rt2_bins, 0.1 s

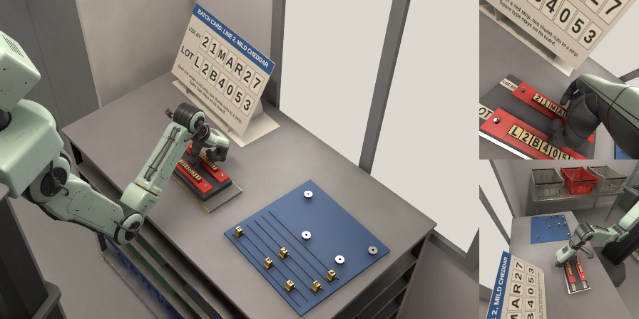R 628 -95 826, -19 15 -97, 87 -43 -24, 22, tips 22 28 129, 23 85 130, 8 53 89, -13 48 80. Camera -517 -743 2249, 62 28 -73, 42 -91 0

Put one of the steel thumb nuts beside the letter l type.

0 128 128 135 128 128 128 207 128 128 128 128 128 128 128 128 128 128 128 128
